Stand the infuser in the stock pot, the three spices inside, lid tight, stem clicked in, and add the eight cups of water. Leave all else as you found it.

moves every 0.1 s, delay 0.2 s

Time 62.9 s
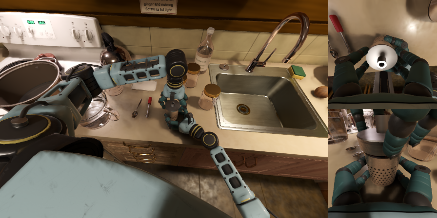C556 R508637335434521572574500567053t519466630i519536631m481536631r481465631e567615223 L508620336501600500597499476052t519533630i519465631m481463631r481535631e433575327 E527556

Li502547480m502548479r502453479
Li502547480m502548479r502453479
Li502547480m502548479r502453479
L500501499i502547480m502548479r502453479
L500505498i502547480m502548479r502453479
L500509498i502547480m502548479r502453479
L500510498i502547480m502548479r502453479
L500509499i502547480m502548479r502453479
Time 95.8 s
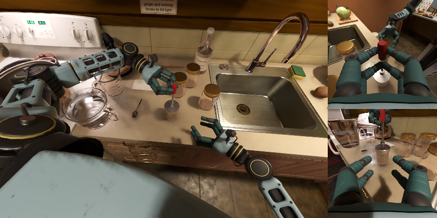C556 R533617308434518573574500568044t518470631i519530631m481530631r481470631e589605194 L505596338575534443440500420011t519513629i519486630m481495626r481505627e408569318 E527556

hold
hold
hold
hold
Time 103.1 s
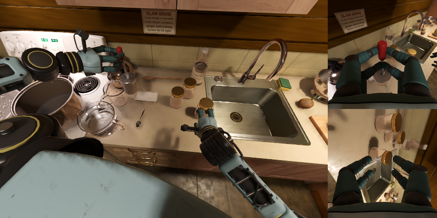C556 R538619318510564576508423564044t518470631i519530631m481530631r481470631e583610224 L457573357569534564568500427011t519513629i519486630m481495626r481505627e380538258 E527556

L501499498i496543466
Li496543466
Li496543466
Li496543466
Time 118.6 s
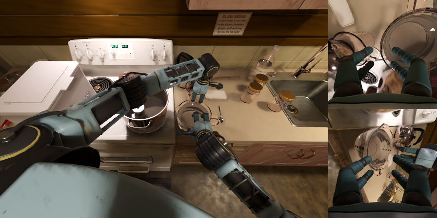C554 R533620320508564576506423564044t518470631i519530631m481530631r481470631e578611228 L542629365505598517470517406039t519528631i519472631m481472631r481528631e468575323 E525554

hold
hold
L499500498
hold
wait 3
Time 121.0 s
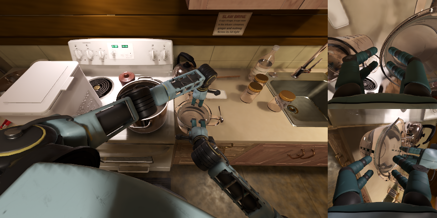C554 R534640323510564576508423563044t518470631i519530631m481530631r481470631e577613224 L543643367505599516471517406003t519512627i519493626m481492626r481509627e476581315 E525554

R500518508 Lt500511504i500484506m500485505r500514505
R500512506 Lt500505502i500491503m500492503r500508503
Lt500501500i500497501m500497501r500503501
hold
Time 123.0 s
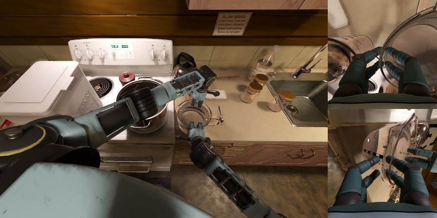C554 R535646325509565576508424564010t519489630i519515630m481516631r481488631e576613225 L544643367505598517471517406003t519515631i519496632m481494632r481513631e477581315 E525554

Rt500530480i500457465m500456465r500542464 Lt500468479i500542458m500543459r500455461
Ri500458466 Lr500456462
Rm500458466
hold
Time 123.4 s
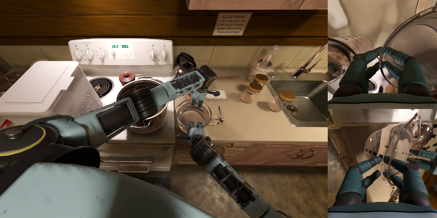C554 R535646325509568573508427568004t519491628i519512629m481512630r481490630e576613227 L544643367505599516471517406000t519512629i519497631m481496631r481510630e477581316 E525554

hold
hold
hold
R499492499 L498498499
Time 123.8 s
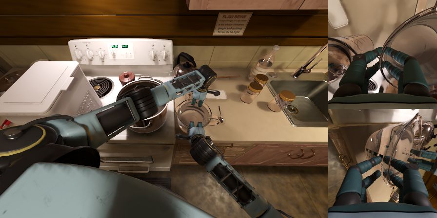C554 R535646325509568572508427568004t519491628i519512629m481512630r481490629e576612227 L544643367504599517471517406000t519512629i519497631m481496631r481510630e477581315 E525554

R499484500 L498493499
R499479500 L498488500500500499500
R498474500 L497484499
R497472498 L496481497
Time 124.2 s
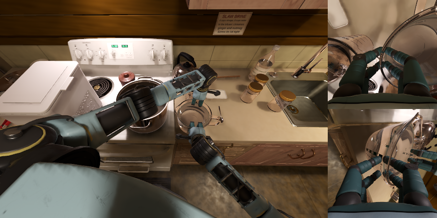C554 R534644324509570571508428569003t519491628i519510630m481511630r481490629e576612226 L543642366504599516471516406000t519512630i519497631m481496631r481510630e476581314 E525554

R496474496 L496482496
hold
R497480496 L497493498
R498485497
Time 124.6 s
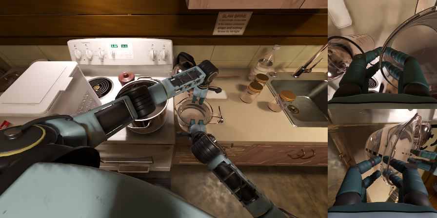C554 R534638324509570571508428569003t519491628i519511630m481511630r481490629e576612227 L543636367504599516471517406000t519512630i519497631m481496631r481510630e474580316 E525554

hold
hold
hold
R499483496510500499500 L496491498501498499500
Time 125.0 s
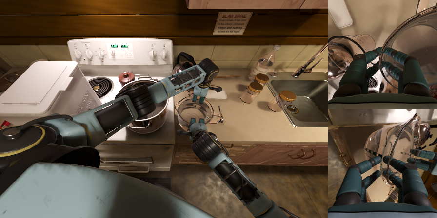C554 R534637324509570571508429570004t519491628i519511630m481511630r481490629e575612228 L543636366504599515471516406000t519512629i519497631m481496631r481510630e474580316 E525554

R500474496510498499500 L495482499501497499500
R502464497510496499500 L494471499501495499500
R503458497510495499500e522490495 L493465500501494499500
R504453497510494499500e524489496 L492460500501493499500
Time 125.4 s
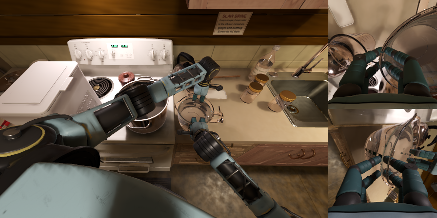C554 R535631324506570571505429570004t519491628i519511630m481511630r481490629e577611228 L543630366504599516474516405000t519512629i519497631m481496631r481510630e474579317 E525554

R504451497510494500500e524488497 L492458500501492499500
R504450497510493500500e522488497 L492457500501492499500
R504449497510493500500e521488497 L492457500501492499500
R504449497510493500500e521488498 L491456500501492499500
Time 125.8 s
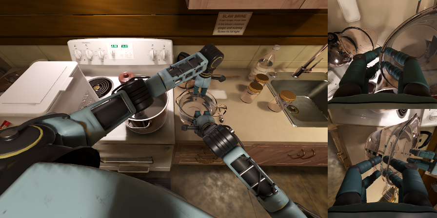C554 R536619324501570571501429570004t519491628i519511630m481511630r481490629e582607232 L541618367502599516481516403000t519512630i519497631m481496631r481510630e472576319 E525554

R502450499510493500500e519488500 L490457501501492499500
R500452503510492500500e517487503 L486459505501491499500
R496455508510492499500e514488506 L481462509501490498500
R493462513510491499500e510489507 L476468515501489497500
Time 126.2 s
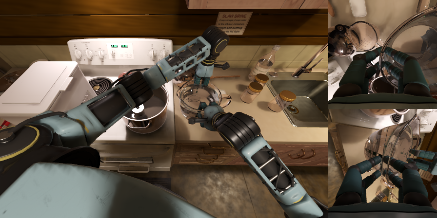C554 R538604324494570571494429570004t519491628i519511630m481511630r481490629e585602238 L539604368501599516490516402000t519512629i519497631m481496631r481510630e472570321 E525554

R489469518510491499500e507491507 L472476519502489497500
R485477522510491499500e504493507 L468484522502489497500
R483483525510491499500e502494507 L467489525502490496500
R481486527511491499500e500495507 L465493526502490496500
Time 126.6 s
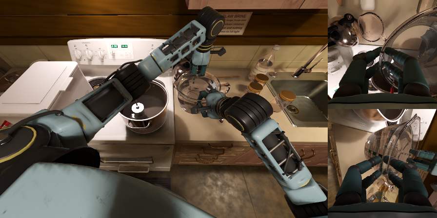C554 R535596331488570570484429569004t519491628i519511630m481511630r481490629e585597247 L531595374501599517502517401000t519512629i519497631m481496631r481510630e468567324 E525554

R481488528511491499500e498496507 L465495527502490496500
R481488528510490499500e497495508 L465496526502490496500
R481488528510490499500e496495509 L465496526502490496500
R481488528510490499500e496494509 L465496526502490496500
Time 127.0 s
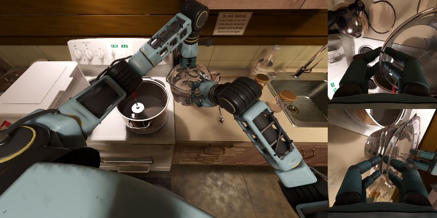C554 R529594343482570569472429565004t519491628i519511630m481511630r481490629e582593254 L519593385504598518515517403000t519512629i519497631m481496631r481510630e462566326 E525554

R480488528510490500500e495494509 L465497526502490496500
R481488528510491500500e495493509 L466497524502490496500
R482488526510491501500e495494508 L468497522502490496500
R484488521509492501500e496496505 L473497518502492497500
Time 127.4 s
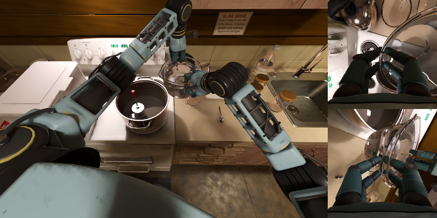C554 R523593354478570567463430561004t519491628i519511630m481511630r481490629e577588262 L509592394506598520526517405000t519512629i519497631m481496631r481510630e458564328 E525554

R487489516509494502500e499498502 L478497514502494497500
R492490508509496503500e503502497 L486498507502496498500
Re507507492
hold
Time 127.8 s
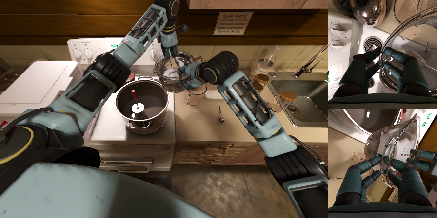C554 R520592360475571566457431558004t519491628i519511630m481511630r481490629e573584266 L503591400507598521533517407000t519512630i519497631m481496631r481510630e455562328 E525554

hold
hold
hold
R497491496509499502500 L497499497502499497500
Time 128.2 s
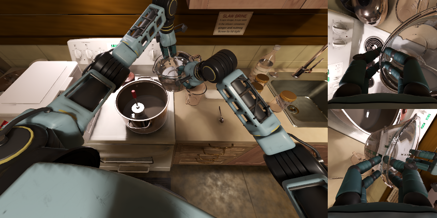C554 R520592360475571566457431558004t519491628i519511630m481511630r481490629e573584267 L502591400507598521533518407000t519512630i519497631m481496631r481510630e455562328 E525554

R497490495510499500500 L496498497503499495500
R497490495511499498500 L496497496504500493500
R496490494512499497500 L496497496504500492500
R496490494512499497500 L496497496505500492500
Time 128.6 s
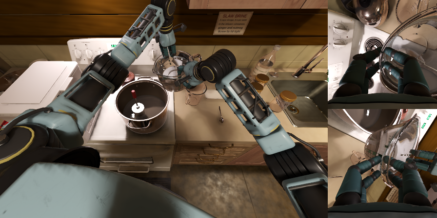C554 R520591360477571567454432556004t519491628i519511630m481511630r481490629e572583267 L502591400511597522534518408000t519512630i519497631m481496631r481510630e452564328 E525554

R496490494512499497500 L496497496505499492500
R496489494512499497500 L496497496504499492500
R496490494511498497500 L496497496504500492500
R496490494511498497500 L496497496504500492500
